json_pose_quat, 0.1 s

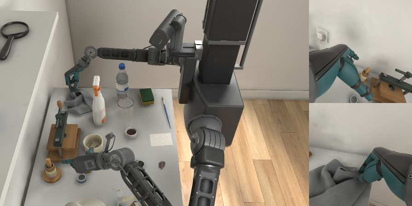R 638 -361 773, -3 59 -80, 100 4 0, 0, tips 15 39 125, 17 52 126, 6 44 66, -10 41 57. L 518 220 974, 39 -69 -61, -87 -50 0, 72, tips 15 12 123, 15 -106 124, 6 -44 74, -10 -40 66. Base. Camera 304 1002 2061, -6 -70 -71, -100 3 5
{"right": {"position": [0.638, -0.361, 0.773], "rotation": [0.226, -0.656, -0.687, -0.216], "gripper": 0.000, "thumb": [0.015, 0.039, 0.125], "index": [0.017, 0.052, 0.126], "middle": [0.006, 0.044, 0.066], "ring": [-0.010, 0.041, 0.057]}, "left": {"position": [0.518, 0.220, 0.974], "rotation": [0.223, 0.777, -0.449, 0.381], "gripper": 0.072, "thumb": [0.015, 0.012, 0.123], "index": [0.015, -0.106, 0.124], "middle": [0.006, -0.044, 0.074], "ring": [-0.010, -0.040, 0.066]}, "base": [0.000, 0.000, 0.000]}

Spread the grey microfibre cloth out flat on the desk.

{"right": {"position": [0.637, -0.362, 0.782], "thumb": [0.020, 0.078, 0.104], "index": [0.024, 0.015, 0.103], "middle": [0.006, 0.044, 0.064], "ring": [-0.010, 0.042, 0.056]}, "left": {"gripper": 0.071, "index": [0.016, -0.106, 0.124]}}
